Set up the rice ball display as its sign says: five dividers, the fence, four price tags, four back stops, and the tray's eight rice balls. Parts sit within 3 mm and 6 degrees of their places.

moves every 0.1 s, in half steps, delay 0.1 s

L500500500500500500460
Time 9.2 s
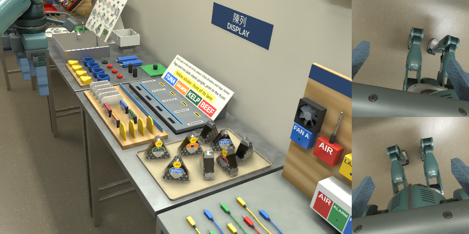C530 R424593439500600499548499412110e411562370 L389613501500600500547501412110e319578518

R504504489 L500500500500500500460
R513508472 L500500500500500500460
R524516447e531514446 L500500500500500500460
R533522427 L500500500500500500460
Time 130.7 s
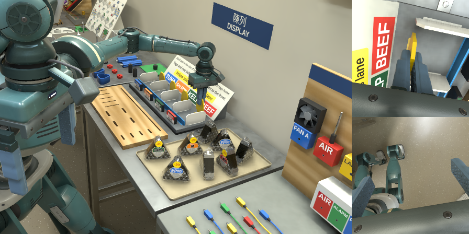C530 R459581351500600500474500403110e397562328 L536662559500600500412500453004e463606574

hold
L493500508500496500500
L487500516
L490500513500496500500
hold
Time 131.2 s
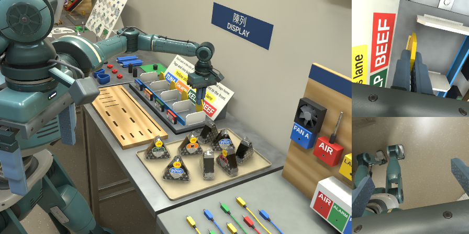C530 R459581351500600500474500403110e397562328 L534661561500600500413500451004e461606575

L500500500
hold
hold
L500504500
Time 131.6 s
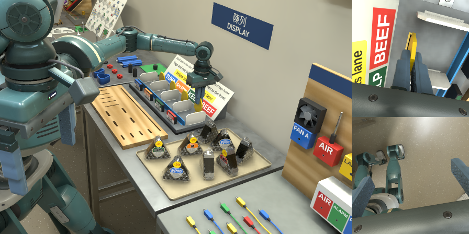C530 R459581351500600500474500403110e397562328 L534661561500600500413500450004e461606575

L500510500
L500514500
L500514500
L500516500
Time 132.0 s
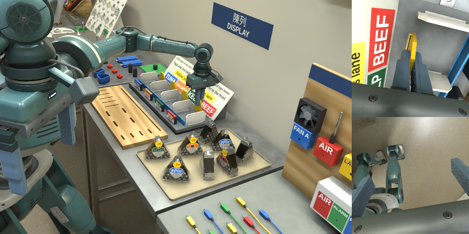C530 R459581351500600500474500403110e397562328 L534664561500600500413500450004e461606575

L500516500
L500512500
L500508500
hold
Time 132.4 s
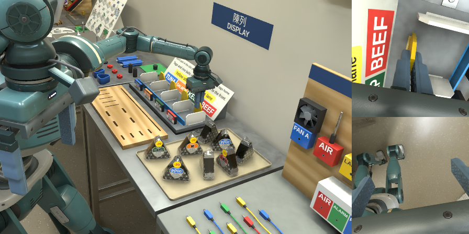C530 R459581351500600500474500403110e397562328 L534666561500600500413500450004e461606575

hold
hold
L500502500500502500514
hold
L500502500500500500500
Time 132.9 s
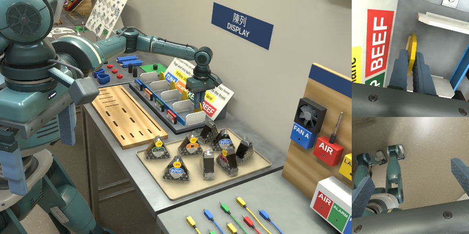C530 R459581351500600500474500403110e397562328 L534667561500600500413500451018e461606575

hold
L502490496500496500532
L506474488500492500500
L512460467500480500500
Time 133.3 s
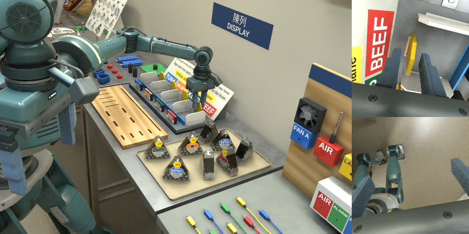C530 R459581351500600500474500403110e397562328 L535664560500600500414500448036e461606575

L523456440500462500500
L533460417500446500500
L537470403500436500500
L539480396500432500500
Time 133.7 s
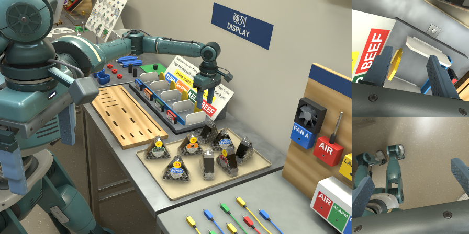C530 R459581351500600500474500403110e397562328 L541656544500600500438500422050e471609570

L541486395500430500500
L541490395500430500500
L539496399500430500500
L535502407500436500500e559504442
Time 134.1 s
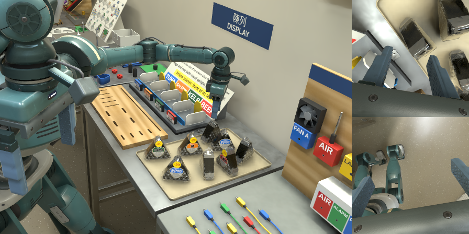C530 R459581351500600500474499403110e397561328 L549654522500600500484500401050e485612558

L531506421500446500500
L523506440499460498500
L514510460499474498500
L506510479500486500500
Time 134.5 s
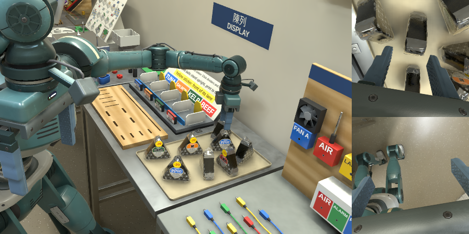C530 R459581351500600500474500403110e397562328 L554655508500600500515500401050e493613549

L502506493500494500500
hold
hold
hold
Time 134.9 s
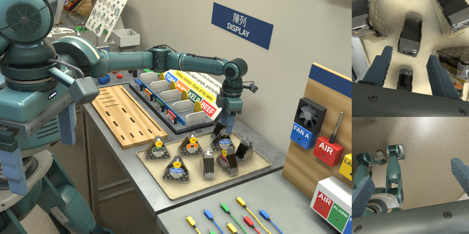C530 R459581351500600500474500403110e397562328 L555656507500600500518500402050e493613549

L504492502500492500500
L505486503500478500500
L509484505500462500500
L512490508500448500500
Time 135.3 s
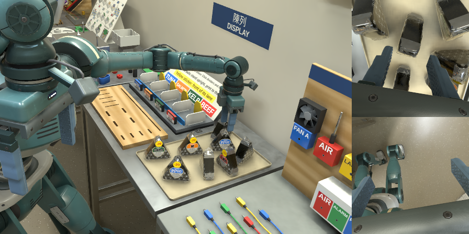C530 R459581351500600500474500403110e397562328 L556654508500600500532500405050e494613548

L516494510500440500500
L514496511500438500500
L514498511500436500500
L515500509500436500500
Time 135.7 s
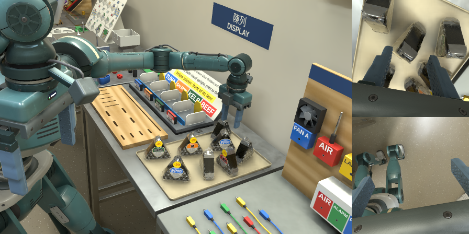C530 R459581351500600500474500403110e397562328 L559653510499600500571500429050e495613546

L515502509500436500500
L514502511500436500500e503496495
L514502511502438499500e503494495
L516502510502438499500
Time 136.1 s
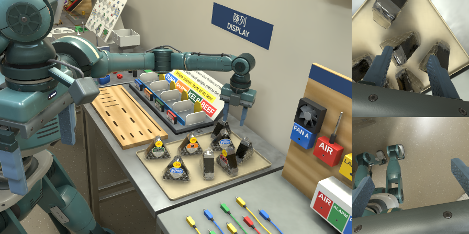C530 R459581351500600500474500403110e397561328 L562653513499600500595501469050e496613545

L515506509500436500500
L515506509499438498500
L513506510499442498500
L513508510500450500500
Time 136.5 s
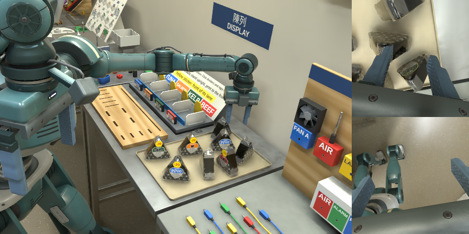C530 R459581351500600500474500403110e397561328 L565654515500600499599500514050e497613543

L509510505500464500500
L505508503500476500500
hold
hold
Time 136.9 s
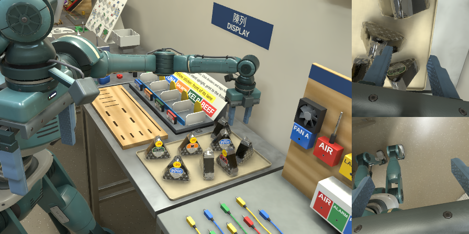C530 R459581351500600500474500403110e397561328 L566656516500600499594501533050e497614542

hold
L501492494502512499500
L503486487502524499500
L504486476500542500500
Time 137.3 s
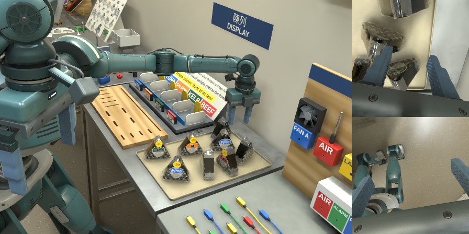C530 R459581351500600500474500403110e397561328 L567654514500600500597500525050e498614541

L503490469500558500500
L504496466500568500500e510490484
L504500466500570500500e512490483
L505502465500570500500e511492481
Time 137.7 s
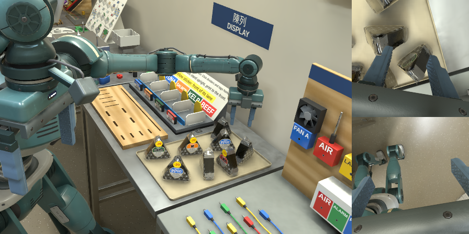C530 R459581351500600500474500403110e397561328 L567653508500600500598500479050e500612538

L504506463500568500500
L504506466500564500500
L503510472500558500500
L502510480500542500500
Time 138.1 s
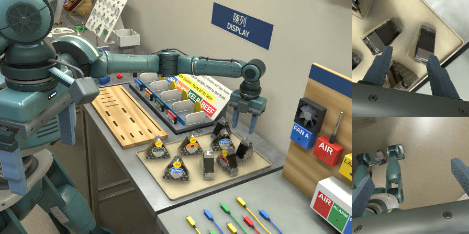C530 R459581351500600500474500403110e397561328 L568654501500600500577500436050e502612534

L501510486500526500500
L502506493500512500500
hold
hold
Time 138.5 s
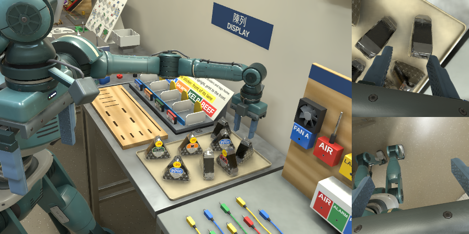C530 R459581351500600500474500403110e397561328 L569656499500600500569500428050e502612532

L500500500500500500500
L498498501500500500497
L495488509500498500500
L489478524500494500497
L479476553500488500500
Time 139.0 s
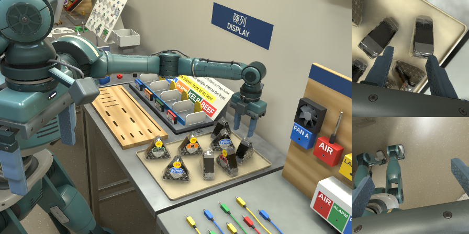C530 R459581351500600500474500403110e397561328 L567654501500600500570500429044e501612534

L466480579500484500500
L457492594498482501500
L457506594498480501500
L467522573501484502500
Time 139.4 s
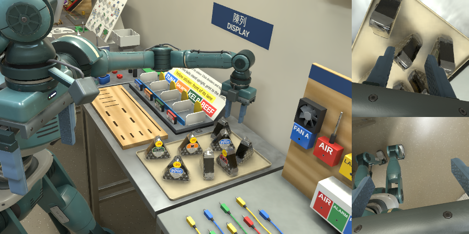C530 R459581351500600500474500403110e397561328 L559652519500600500579500439044e492612550

L478534549501490502500
L489540524500494500500
L498540510
L500536500
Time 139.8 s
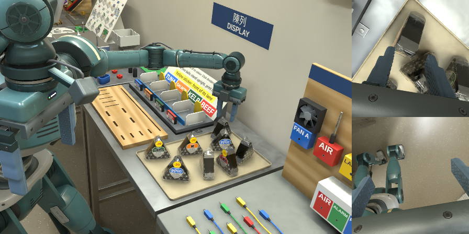C530 R459581351500600500474500403110e397561328 L557659526500600500582499443044e488615555

L500530500e498504501
L500532500501500502497e498502501
hold
L502532499498502501497
